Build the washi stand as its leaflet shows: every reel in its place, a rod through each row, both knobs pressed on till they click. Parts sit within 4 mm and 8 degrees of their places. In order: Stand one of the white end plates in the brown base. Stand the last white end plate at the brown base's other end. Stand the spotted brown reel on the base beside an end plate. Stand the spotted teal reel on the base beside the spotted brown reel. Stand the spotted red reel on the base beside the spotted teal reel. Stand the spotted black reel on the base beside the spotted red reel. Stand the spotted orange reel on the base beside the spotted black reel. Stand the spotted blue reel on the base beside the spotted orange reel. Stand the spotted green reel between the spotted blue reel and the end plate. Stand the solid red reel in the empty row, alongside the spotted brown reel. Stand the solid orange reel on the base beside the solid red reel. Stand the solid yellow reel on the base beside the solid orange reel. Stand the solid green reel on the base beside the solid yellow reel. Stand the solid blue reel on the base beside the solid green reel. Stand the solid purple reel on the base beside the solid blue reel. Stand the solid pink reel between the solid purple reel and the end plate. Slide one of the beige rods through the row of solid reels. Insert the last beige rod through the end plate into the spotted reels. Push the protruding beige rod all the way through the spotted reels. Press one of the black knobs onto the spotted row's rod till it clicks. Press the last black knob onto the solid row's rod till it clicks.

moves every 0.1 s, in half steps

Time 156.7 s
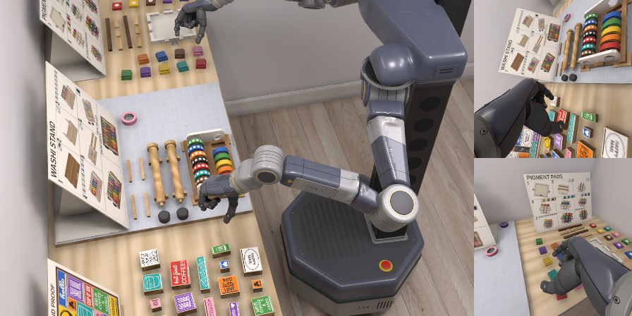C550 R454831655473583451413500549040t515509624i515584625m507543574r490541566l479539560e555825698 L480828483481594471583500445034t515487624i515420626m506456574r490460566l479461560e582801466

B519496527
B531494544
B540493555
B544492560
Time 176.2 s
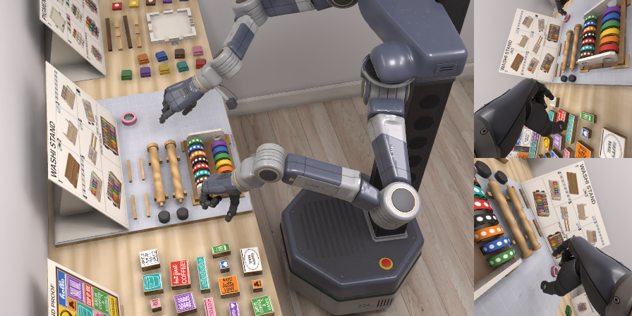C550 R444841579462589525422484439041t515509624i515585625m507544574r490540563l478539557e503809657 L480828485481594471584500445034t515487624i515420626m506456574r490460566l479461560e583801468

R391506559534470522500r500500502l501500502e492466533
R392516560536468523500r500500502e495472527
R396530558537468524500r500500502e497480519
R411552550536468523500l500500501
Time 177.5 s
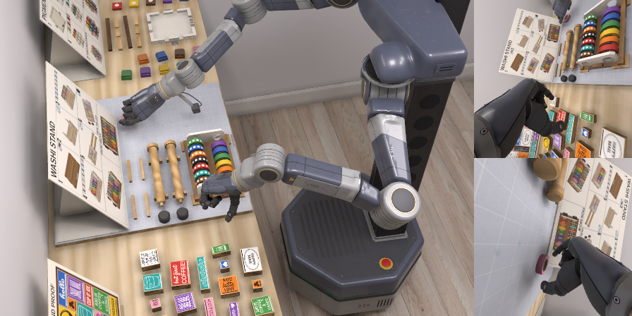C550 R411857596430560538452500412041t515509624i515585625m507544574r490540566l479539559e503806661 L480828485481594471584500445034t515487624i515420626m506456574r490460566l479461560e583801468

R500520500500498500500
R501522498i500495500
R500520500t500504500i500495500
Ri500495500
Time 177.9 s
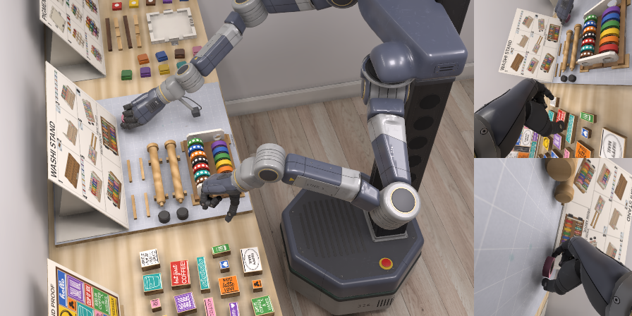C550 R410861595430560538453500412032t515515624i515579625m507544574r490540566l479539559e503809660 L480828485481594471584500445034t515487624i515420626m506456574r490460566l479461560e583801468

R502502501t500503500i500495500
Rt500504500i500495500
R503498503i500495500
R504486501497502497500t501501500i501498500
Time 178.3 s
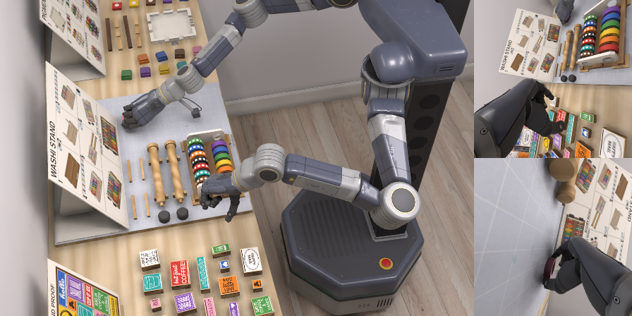C550 R410862595430561538453500412027t514517624i515574626m507544574r490540566l479539559e503809660 L480828485481594471584500445034t515487624i515420626m506456574r490460566l479461560e583801468

R510474501492504493500t501507499i501492499m500500499r500500498l500500499e492478509
R524468497482508484500t501514498i501487497m500500497r500500497l501500497
R542470494471512472500t501516498i502485497
R559474493462514464500t501517497i502484496m500500497r500500497l501501497
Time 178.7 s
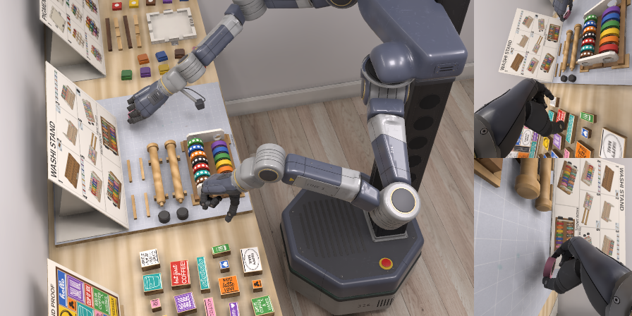C550 R417856594443576531446493416026t515518624i515573625m507544571r490540563l479539557e503805664 L480828485481594471584500445034t515487624i515420626m506456574r490460566l479461560e583801468

R570478489459516459500m500500497r500500497l501500497
R579486489457518458500m500500497l500500498
R581492489457518458500m500500497r500500497l500500498e522518532
R584494488456518456500e526522531
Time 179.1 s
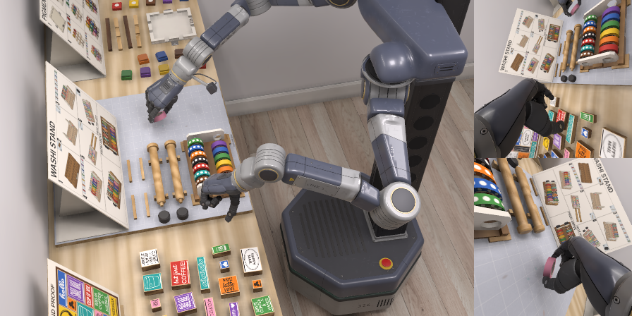C550 R436854590473596508432487428025t515518624i515573625m507544567r490540560l479539554e507808672 L480828485481594471584500445034t515487624i515420626m506456574r490460566l479461560e583801468

R584496488456518456500m500500497r500501497l500501498e533532529
R583498490457518458500e540542527
R583500490457518458500m500500497l500501498e546548524
R582504491457518458500m500501498r500501499e551552520
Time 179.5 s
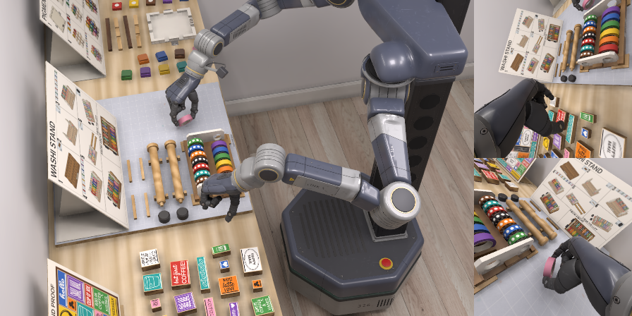C550 R455854586504597477419489442025t515518624i515573625m507544564r490541557l479541552e516816678 L480828485481594471584500445034t515487624i515420626m506456574r490460566l479461560e583801468

R576506492457518458500e557554517
R565510493460516460500e557552510
R552512495466514466500r499501499l500501499e556546503
R534516498476510476500e541532499
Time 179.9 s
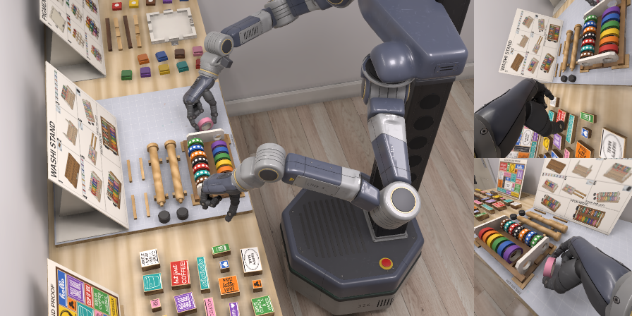C550 R469856584525583449411498454026t515518624i515573625m507545563r490542557l478541551e529828681 L480828485481594471584500445034t515487624i515420626m506456574r490460566l479461560e583801468

R517516499486504488500e524520497
R507510501
R503502503500500497500
R502500501
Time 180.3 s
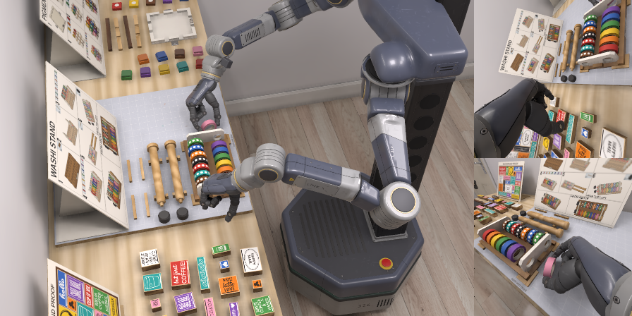C550 R470858583527580446411500455026t515518624i515573625m507545563r490542556l478542550e532831680 L480828485482594471584500445034t515487624i515420626m506456574r490460566l479461560e583801468

hold
Rt500512498i501488498r500501500
R503498503503500503500t500504500i500496500
R504498501505500504500t500499500i500501500r500499500
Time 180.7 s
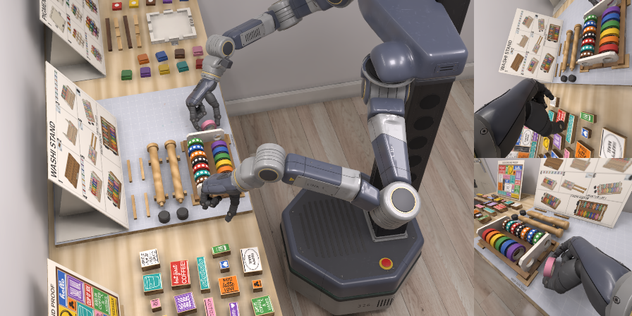C550 R470858583527581447411500455027t515517624i515574626m507545563r490543556l478542550e532830680 L480828485481594471584500445034t515487624i515420626m506456574r490460566l479461560e583801468

R504498501509500505500t500498500i500502500r500499500
R504498498516500509500t500497500i500503500
R505496494529500515500t500496500i500504500
R507496492543500521500t500495500i500505500m500499505r500500503l501498502
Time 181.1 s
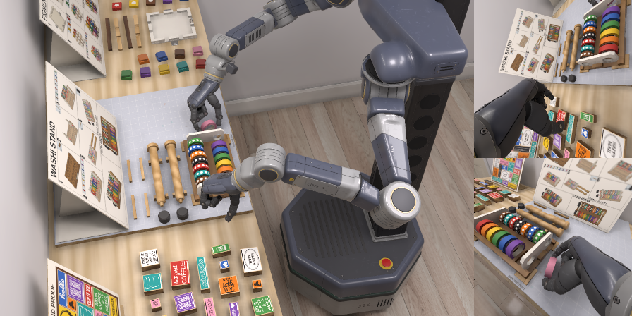C550 R471858583519591462411500455033t515514624i515578625m507545563r490542556l478542550e528828680 L480828485481594471584500445034t515487624i515420626m506456574r490460566l479461560e583801468

R505496491548500524500t500497500i500504500m500498507r500499504l501498505
R505496491546500524500i500503500m500498507r500499508l500499504e438460468
R505496494534500519500m499500506l500499506
R503496497522500511500
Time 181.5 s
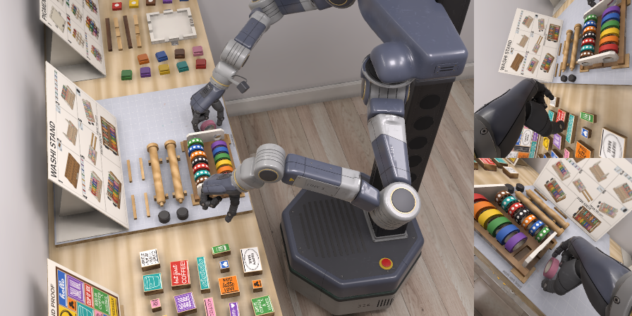C550 R471857582504599491411500455036t514511624i515581625m506543572r490540564l478539557e517821674 L480828485481594471584500445034t515487624i515420626m506456574r490460566l479461560e583801468

Rm500501503r500500502l501499504
R503500503503500503500
Rr500500501
R502498501
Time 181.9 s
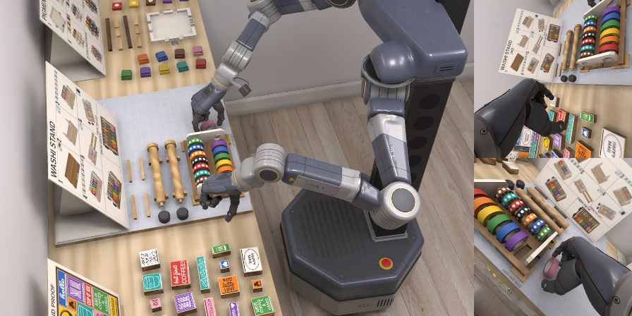C550 R471857582502600494411499455036t515511624i515582625m506544574r490540566l479539559e515820673 L480828485481594471584500445034t515487624i515420626m506456574r490460566l479461560e583801468

hold
hold
hold
R500500503498500499500t500505500i500495500
R499502504
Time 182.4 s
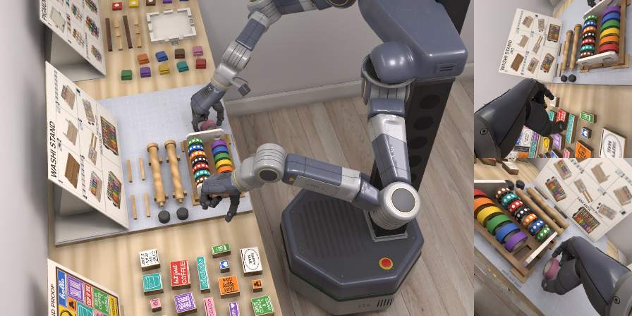C550 R470857582503600493411500455033t515514624i515579625m507544574r490540566l479539560e515819673 L480828485481594471584500445034t515487624i515420626m506456574r490460566l479461560e583801468

Ri500495500
R502496504t500504500i500495500
R503482503t500504500i500495500
R503464500499500507500t500504500i500495500
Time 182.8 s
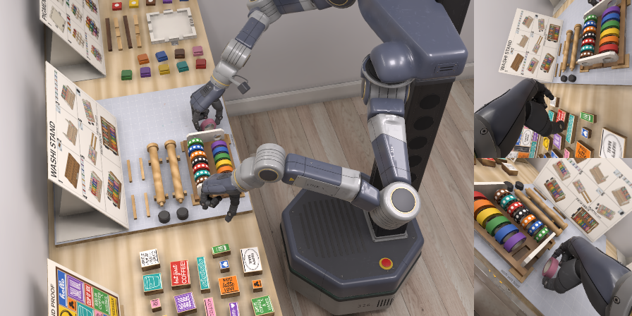C550 R470855583503600493411499455027t515517625i515575626m507544574r490540566l479539560e515819673 L480828485481594471584500445034t515487624i515420626m506456574r490460566l479461560e583801468

R508434497494500522500
R515406492488500538500t501509498i501491498m500500498r500500498l500501498e499490513
R523392480490504545500t501515497i502485496m500500497r500500497l501500497e485486490
R527402463497512540500t501516497i502484496m500500497l501500497e464484450
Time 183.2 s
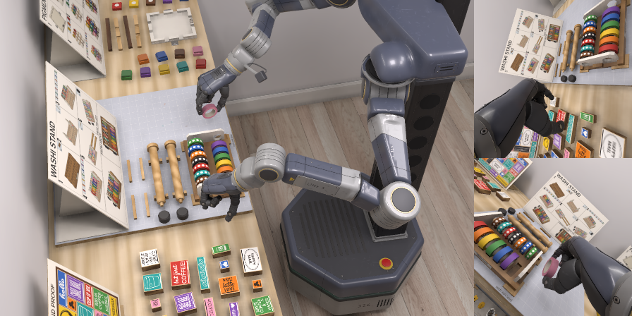C550 R473835579475596488414472458025t515518624i515573625m507544572r490540564l479539557e513817674 L481828485481594471584500445034t515487624i515420626m506456574r490460566l479461560e583801468

R531464440507528519500t501517497i502484497m500500497r500500497l501500497e450488390
R533532425518540494500m500500497r500500497e454496349
R524574439524536478500m500500497l500500498e480508371
R513590466522524472500m500500497r500500497l500500498e501512416
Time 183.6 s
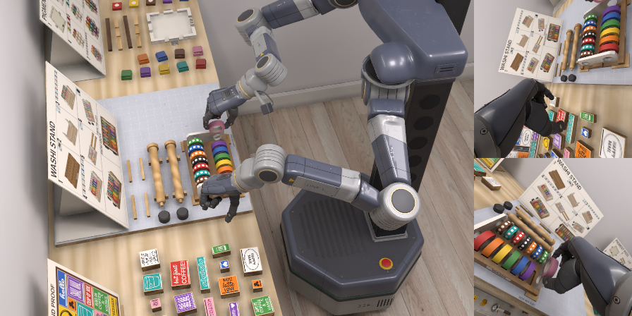C550 R478843566480598507404482477025t515518624i515573625m507544568r490540561l479539555e505816647 L480828484482594472584500445034t515487624i515420626m506456574r490460566l479461560e583801468

R506572490513512479500
R504544498505504491500m500500497r500501497l500501498
R503520500
Rm500500497r500501498
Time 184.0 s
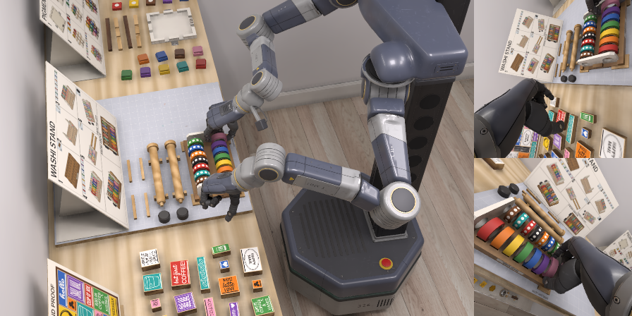C550 R479852565487598512402490480025t515518624i515573625m507544565r490541558l479540552e507819642 L480828485481594471584500445034t515487624i515420626m506456574r490460566l479461560e583801468

Rm500501498r500501498l500501499
hold
hold
Rm500501499r499501499l500501499
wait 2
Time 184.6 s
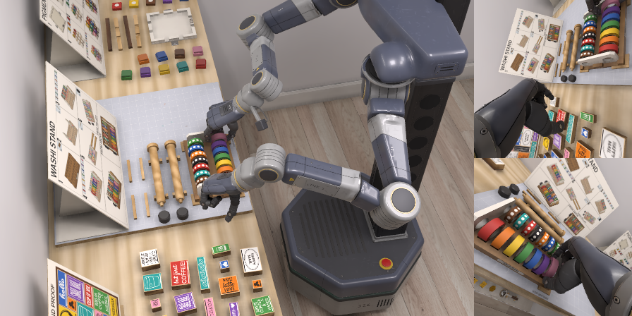C550 R479852565487598512403490480026t515518624i515573625m507545563r490543556l478542551e507819642 L480828485481594471584500445034t515487624i515420626m506456574r490460566l479461560e583801468

R499502504497500500500
R498506506496500499500
R499506504496500499500
R500504503
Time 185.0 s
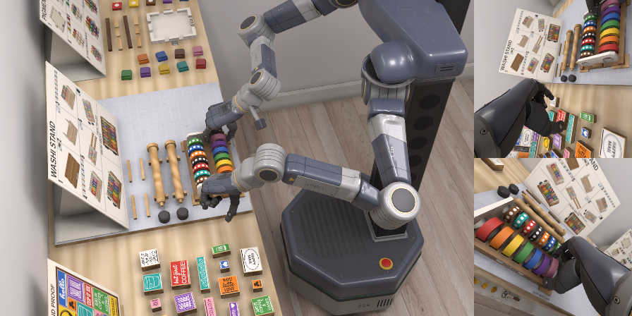C550 R478853566488599509402490480026t515518624i515573625m507545562r490543556l478542551e508820644 L480828485481594471584500445034t515487624i515420626m506456574r490460566l479461560e583801468

R503502500
R503502497
R503502500497500500500
R502504504493500499500
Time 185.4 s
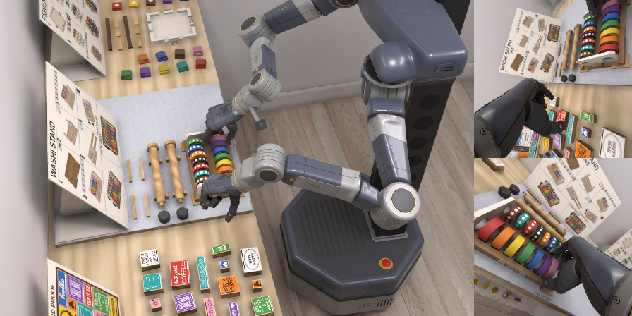C550 R479854565488599508402490481026t515518624i515573625m507545562r490543556l478542551e508820644 L480828484481594471584500445034t515487624i515420626m506456574r490460566l479461560e583801468

R501506508491500498500
R499504510489498498500
R501504508489498498500
R500504506489500498500
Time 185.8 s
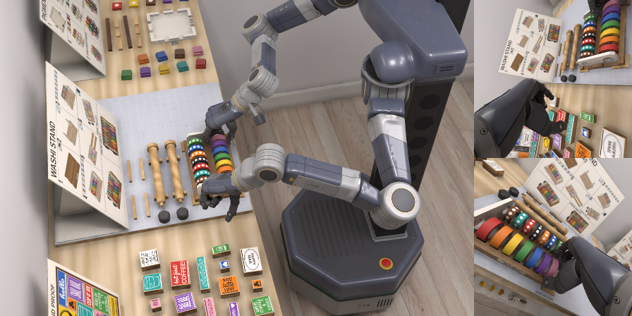C550 R478855566490599500402490481026t514518624i515573625m507545562r490543556l478542551e510823649 L480828485481594471584500445034t515487624i515420626m506456574r490460566l479461560e583801468

R500502503493500499500
hold
hold
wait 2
R502498504t501508499i501492499
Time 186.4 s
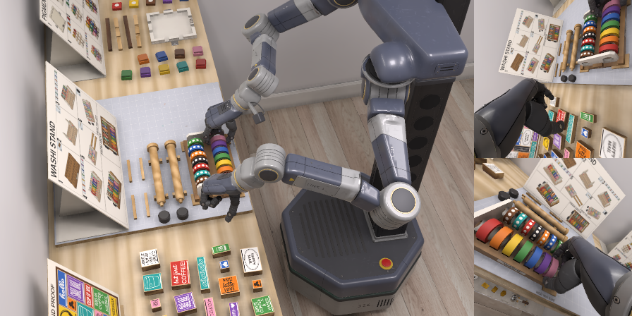C550 R478855566490599498402490481026t514518624i515573625m507545562r490543556l478542551e511824650 L480828485481594471584500445034t515487624i515420626m506456574r490460566l479461560e583801468

R502496504t501500500i500499500
R503496503t500498500i500501500
R503492503t500497500i500503500
R502482501t499497500i500504500e490488499
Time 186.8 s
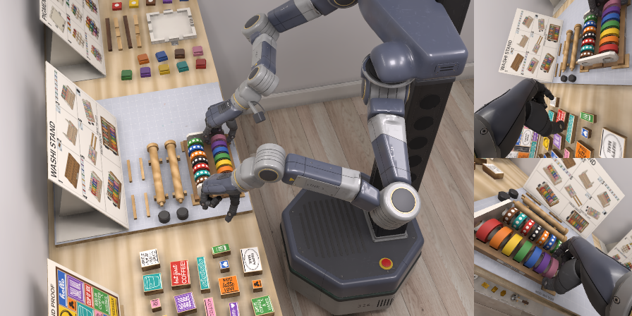C550 R478854566490599498402490481030t515516624i515575626m507545562r490543556l478542551e511824650 L480828485481594471584500445034t515487624i515420626m506456574r490460566l479461560e583801468

R499472502t500493500i500509500m500499503r500499502l500499501
R490454499i500509500m500499506r500498506l501498505
R481442497r500499504l500499504
R479450497m500500506r500499503l501498504
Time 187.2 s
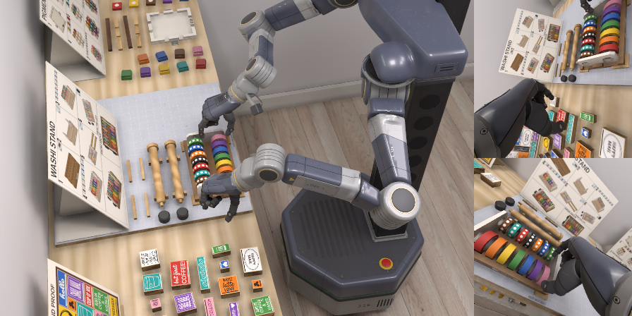C550 R476845566490599498402490481040t515509624i515584626m507544568r490541560l478540554e507819648 L480828485481594471584500445034t515487624i515420626m506456574r490460566l479461560e583801468

R483468498m500500505r500499505l501499504
R492484501m500499505l501499504
Rr500500504
hold
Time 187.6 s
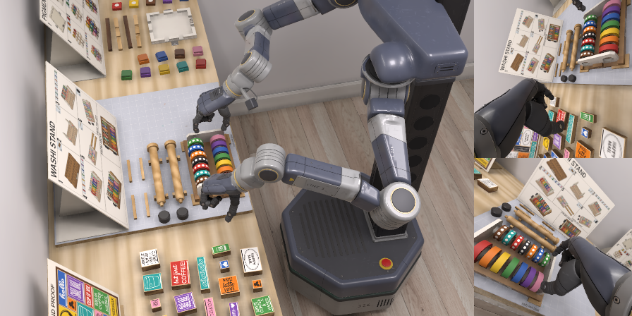C550 R473841565490599498402490481041t515508624i515585626m507543574r490540565l479539559e506817647 L480828485481594471584500445034t515487624i515420626m506456574r490460566l479461560e583801468

Rl500500501
hold
Rt500498500i501503500m499500504
Rt500492501i503510501m499505523
Rt500485500i506517500m498528544
Rt500483498i506516498m499552544
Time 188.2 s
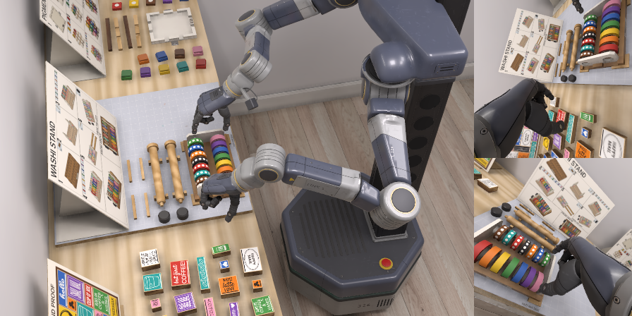C550 R473841565490599498402490481057t515500625i518596626m505549599r490540566l478539560e506817647 L480828485481594471584500445034t515487624i515420626m506456574r490460566l479461560e583801468

Rt500487498i506510498m500555527
Rm503534507
Rm502517500
hold
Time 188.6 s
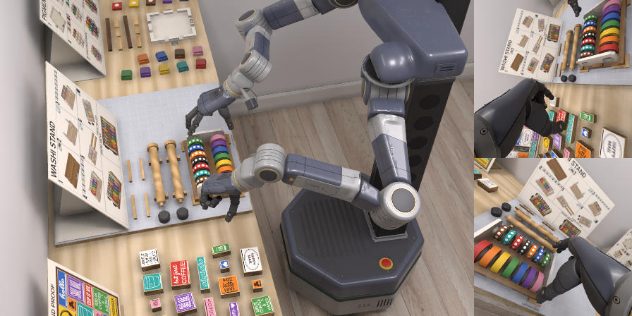C550 R473841565490599498402490481096t515487623i524606624m506603625r490540566l478539560e506817647 L480828485481594471584500445034t515487624i515420626m506456574r490460566l479461560e583801468

hold
R487500494498500499500t500505501i500495501m500494500
R466504481498500496500t500512502i500488501m500488500e491486486
R436510463497500492500t500514501i500487501m500488500e485476471
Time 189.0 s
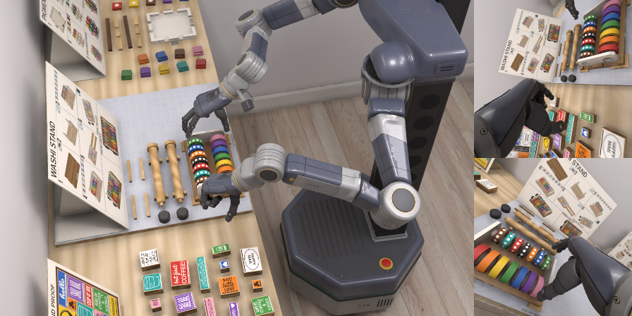C550 R470842563492600497402491481092t515493624i524600626m506600625r490540566l478539560e505816646 L481828485481594471584500445034t515487624i515420626m506456574r490460566l479461560e583801468

R411518450495498490500t500513500i500489500m500488500e484472454
R405530444494498489500t500510500i500489500m500488500e489474445
R414540449494500489500t500512500i500489500m500488500e494478439
R442540469t500514500i500489500m500488500
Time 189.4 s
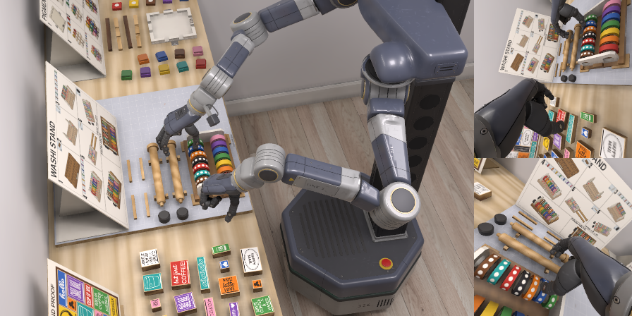C550 R450848551501600494402500480061t515508624i524584626m506584625r490540566l478539560e502810634 L480828485481594471584500445034t515487624i515420626m506456574r490460566l479461560e583801468

R474534488497500500500t500512500i500490500m500489500
R494518498t500502500i500498500m500498500
R500504503t500499500i500497500m500497500
Rt500501500i500497500
